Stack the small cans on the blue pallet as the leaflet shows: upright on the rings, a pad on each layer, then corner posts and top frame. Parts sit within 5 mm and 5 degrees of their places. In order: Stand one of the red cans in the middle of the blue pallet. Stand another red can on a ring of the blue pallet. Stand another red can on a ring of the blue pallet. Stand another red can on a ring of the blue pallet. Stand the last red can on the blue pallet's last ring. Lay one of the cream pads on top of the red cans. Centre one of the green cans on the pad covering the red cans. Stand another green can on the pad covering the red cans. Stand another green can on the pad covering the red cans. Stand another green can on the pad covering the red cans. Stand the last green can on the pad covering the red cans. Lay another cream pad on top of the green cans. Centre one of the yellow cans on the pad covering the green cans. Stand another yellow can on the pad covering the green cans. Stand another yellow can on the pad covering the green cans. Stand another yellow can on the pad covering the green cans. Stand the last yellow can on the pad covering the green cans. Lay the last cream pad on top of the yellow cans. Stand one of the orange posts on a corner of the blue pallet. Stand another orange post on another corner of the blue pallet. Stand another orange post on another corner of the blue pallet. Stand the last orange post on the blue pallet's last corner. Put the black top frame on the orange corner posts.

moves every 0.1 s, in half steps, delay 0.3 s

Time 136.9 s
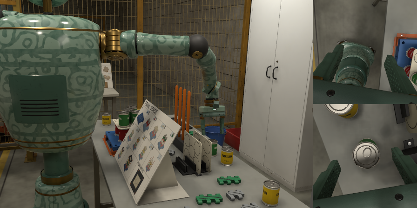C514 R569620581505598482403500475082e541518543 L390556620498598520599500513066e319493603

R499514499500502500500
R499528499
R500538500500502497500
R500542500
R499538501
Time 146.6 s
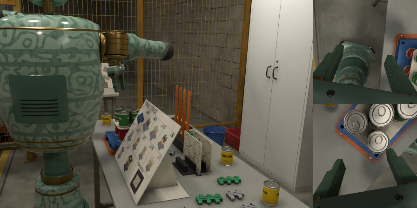C514 R456577632518598493465500406066e512524604 L390556620498598520599500513066e319493603

R498480510
R500492503
hold
hold
hold
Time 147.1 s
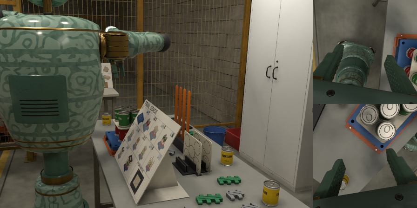C514 R455563639518598493465500406066e508516607 L390556620498598520599500513066e319493603

hold
hold
R501502499
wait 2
R499498499
B497499498
B490496493
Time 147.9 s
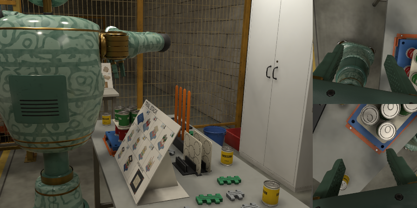C514 R456563639518598493465500406066e508516607 L390556620498598520599500513066e319493603

B481493487
B473490481
B465488476
B458486472
B454484469
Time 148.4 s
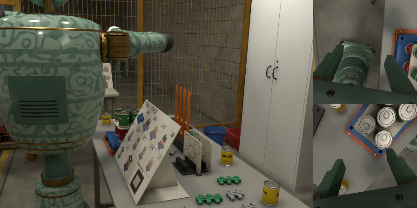C514 R461563633518598492462500407066e512516600 L395556616498598520600500510066e323493600

B451483467
B448483465
B449483465
B451483466
B454484468
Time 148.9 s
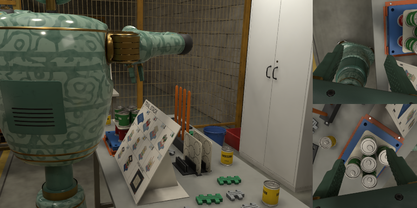C514 R483563600517598491452500412066e529516565 L415556591501598520600500498066e341493586

B458485471
L499500501 B465487476
B472490481
B480493487
B489496493
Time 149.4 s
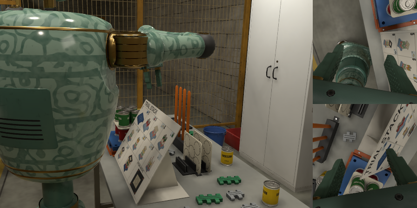C514 R502563565516598489441500419066e543516523 L433556564503598520599500486066e359493567

hold
hold
hold
hold
hold
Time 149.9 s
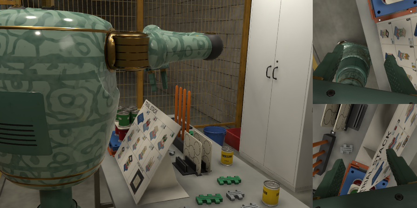C514 R506563554516598488439500421066e546516508 L437556556504598520598500482066e365493560

R518502490504504502466 L487492506
R535508479510508508500 L472484520
R550516460516512512500 L457474530
R562522444522516515500 L443468538
R567528437526522520500 L433466545
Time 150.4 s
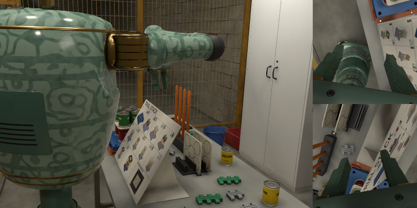C514 R509563553514599490437501422034e548517506 L435555558504598520598500483066e363492560

R570534440529524523500 L428466549
R575538451530526521500 L428466552
R580540466531526523500 L428466552
R583544487534526523500 L431468549
R585550507533526521500 L441472542
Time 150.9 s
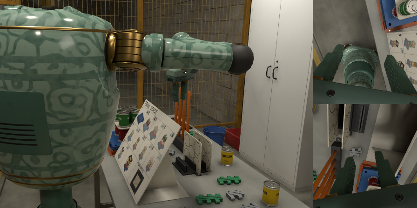C514 R527571539497599513423506436032e561523472 L418546570504598520598499482066e345492557

R581558527531526523500 L456478532
R572566540530524521500 L473486521
R555574540527522518500 L488494511
R535576533525520515500
R517564519518514511500
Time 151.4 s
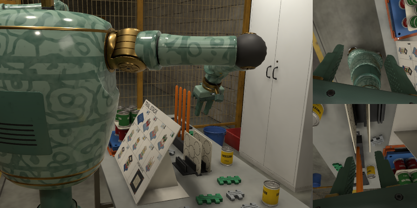C514 R550585541484588544409504459032e561517446 L403539581504598520598499482066e331494552

R507544507508508506500
R500522503503504503500
hold
hold
hold
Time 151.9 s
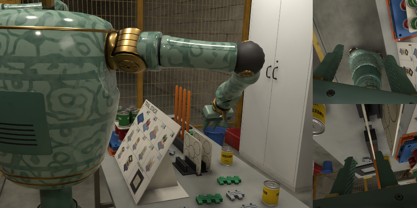C514 R557601546482578560404500471032e561522451 L402539582504598520598500482066e330494552

hold
R484500501
R467502503
R453506505
R443510506
R445520504
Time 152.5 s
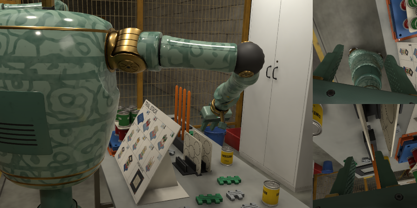C514 R555602547482578560404500471032e561522451 L402539582504598520598500482066e330494552

R456532502
R474536502
R492532500
R499530499
R500528500500500497500
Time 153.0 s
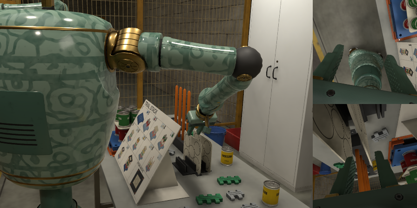C514 R541608548481578560404500471032e561525454 L402539582504598520598500482066e330494552

R499522499
R501514499500500500500
hold
hold
hold
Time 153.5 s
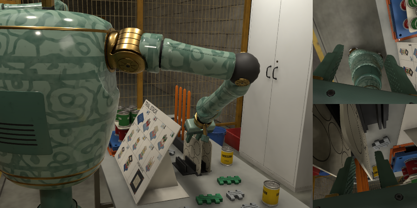C514 R541615548482578560404500471032e561529457 L402539582504598520598500482066e330494552

hold
R499500499500500500468
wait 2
R500498500
R500496500
R500478500
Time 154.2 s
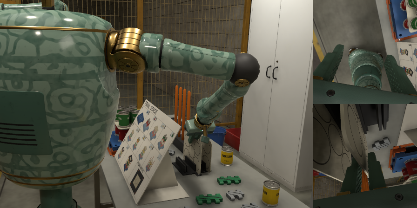C514 R541616548482578560404500471003e561530458 L402539582504598520598500482066e330494552

R500458500
R499434501
R495416507
R483418529
R470430554500500497500
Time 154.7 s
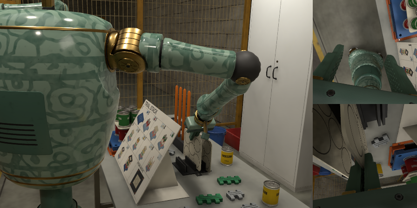C514 R541611548482578560404500471002e561527456 L402539582504598520598500482066e330494552

R461440570502498487500
R457444574505498476500e500518565
R452444575507500469500
R448444574509500468500
R444448572509500465500
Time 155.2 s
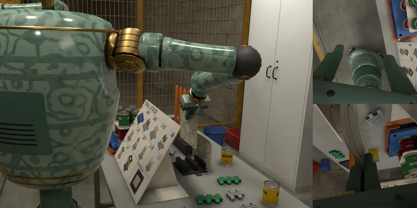C514 R535591558485579560405504470002e562526459 L402539582504598520598500482066e330494552

R440450571510498464500
R436452569512498462500
R430454566512498462500
R427458563510498461500
R425462560512500460500
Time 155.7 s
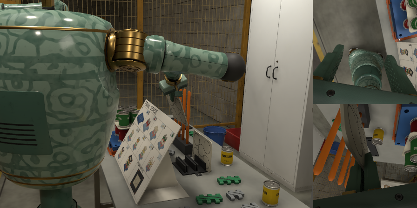C514 R520576578508575566411535470002e558531483 L402539582504598520598500482066e330494552

R419466554513498461500e421504601
R415470552513498461500e413504592
R411476548513498458500e404508584
R407486543515498460500e399512573
R406500539515498463500e391518561
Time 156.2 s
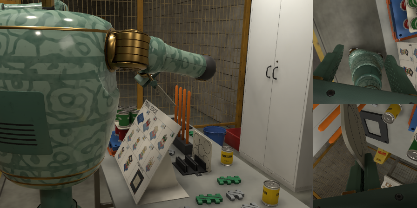C514 R499565596532559574431568476002e540534513 L402539582504598520598500482066e330494552

R406514533513498464500e391524547
R412536525513498464500e392530533
R421556517512498465500e394538520
R437572511512498468500e405542508
R454588506512500468500e410548495
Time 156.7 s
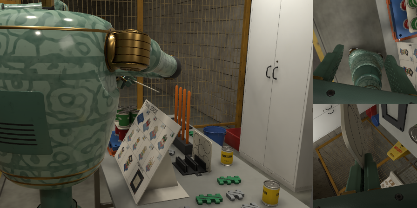C514 R474563608549533580461591486002e511538532 L402539582504598520598500482066e330494552

R472592501510500472500e420550486
R483590499507498478500e430548479
R493572498504498486500
R500548497500500494500
R503526497499500499500
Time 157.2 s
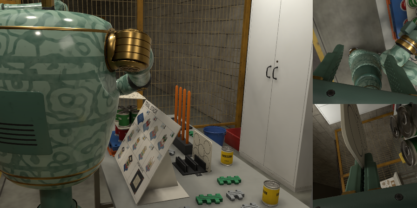C514 R458582612556506582492600499002e484550533 L402539582504598520598500482066e330494552

R503510497
hold
hold
hold
hold
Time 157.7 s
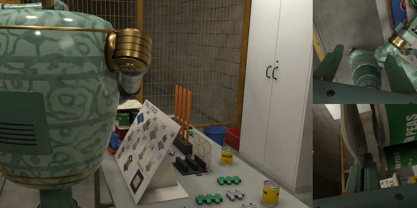C514 R457593611556500583499600501002e476556529 L402539582504598520598500482066e330494552

R501500499
hold
R501500499
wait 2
R503508500
R506516500500502497500
R504518499
R501516499500500500500
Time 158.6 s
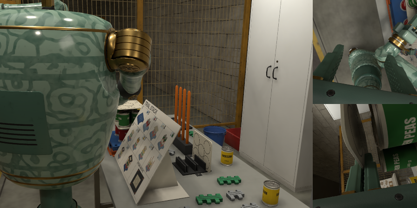C514 R457594611556500583499600501002e477556529 L402539582504598520598500482066e330494552

R499514499
R499510499
hold
hold
hold
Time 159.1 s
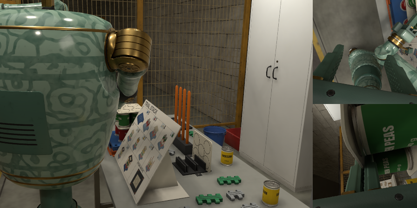C514 R458598611557500582499600501002e473558528 L402539582504598520598500482066e330494552

R501500499500500500520
hold
hold
hold
R499498496 L497498500
R488498481 L489494502
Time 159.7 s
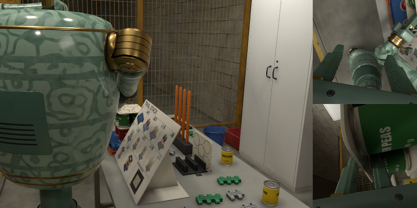C514 R458599611557500582499600501022e473559527 L402539582504598520598500482066e330494552

R474498462 L474490504
R455500438e501518489 L456486508
R446496422e498524483 L440482511
R454482431493502495500e505522488 L436484512
R474466453485504489500e516508497 L443486511
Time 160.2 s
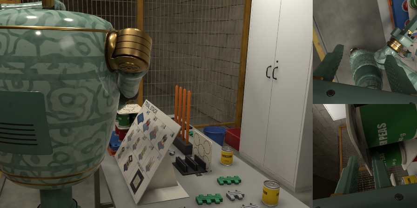C514 R454599605556500583499600500022e474560527 L398537583504598520598500482066e328494551

R508448488475504482500 L459490508
R537434520469506477540 L476494506
R557428540463508477540 L489498502
R568428546460510477540 L497498500
R574432546459510475521e542430532
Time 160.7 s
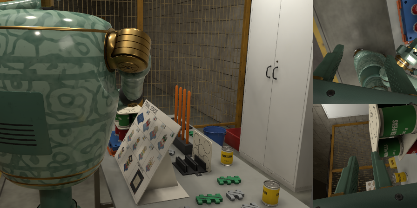C514 R448590594558507581509599485022e479562526 L383534586504598520598499482066e318496544

R577436546459512478500e535426527
R581436545458514481500
R583440541460514482500
R586440538463516485500
R589442536462518488500
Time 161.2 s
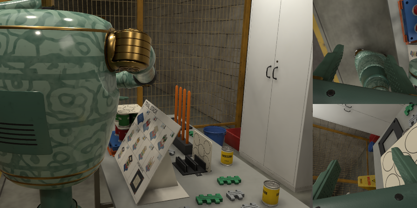C514 R468571607569523569526581447082e491545534 L382533586504598520598500482066e317496544

R592444530464518490500
R592446525466516493500
R594448520470518497500
R598450516472518499500
R603454509474516502500
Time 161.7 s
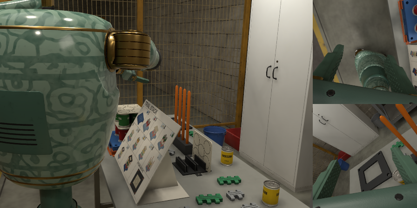C514 R492555617582535546524553418082e496530538 L382534586504598520598500482066e317496544

R603458501477516505500
R605466491478516509500
R606472483482516513500
R605482473485514516500
R604492463486512518500
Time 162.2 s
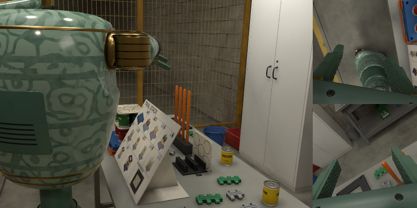C514 R521543620586546522508530405082e495519539 L382534586504598520598500482066e317496544

R600504450488512522500
R595514441490510525500e593490472
R586526434490508528500e605498459
R576536426493506531500
R568548423495504534500
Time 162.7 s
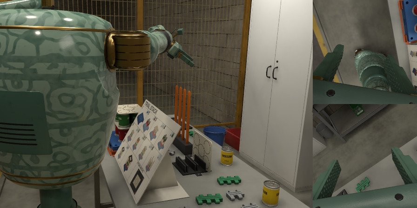C514 R549541610578563504492515402082e504514537 L382534586504598520598500482066e317496544

R559552425495504537500
R551564422495502537500
R542570421498498537500
R536578424499496538500
R529584428499496538500
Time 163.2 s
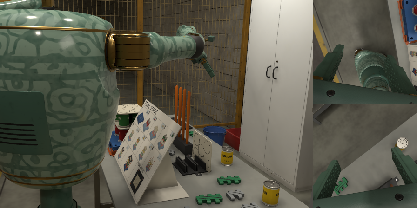C514 R569553590554584497485506401082e533517522 L382533586504598520598500482066e317496544

R523586433501494534500
R520590439503494527500
R520594444501498516500e524530443
R518598449500500506500e518528454
R515602457
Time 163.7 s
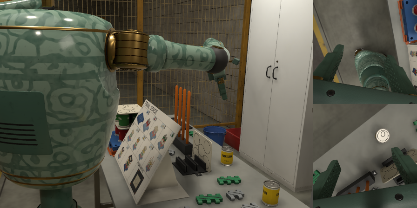C514 R578576571524597499489502401082e550527502 L382534586504598520598500482066e317496544

R510602467
R507602475
R504596483
R500574492
R499546496
